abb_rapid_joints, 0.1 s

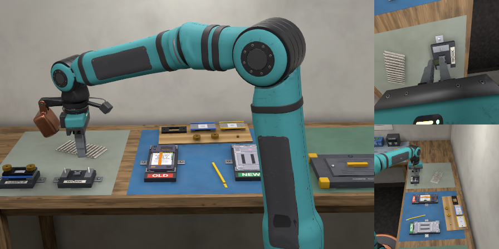R joints -31 4 104 -1 73 -33, 593 323 83, 0 -1 -100, -90 43 0, 14. Camera -651 640 696, 81 -42 -40, -47 -88 -2
MoveAbsJ [-31.4,3.8,103.7,-0.5,72.7,-32.9], vmax, fine, tool0;
g_MoveTo 14.3;

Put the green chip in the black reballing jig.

MoveAbsJ [-33.5,4.7,104.1,-0.2,71.0,-28.1], vmax, fine, tool0;
g_MoveTo 10.4;
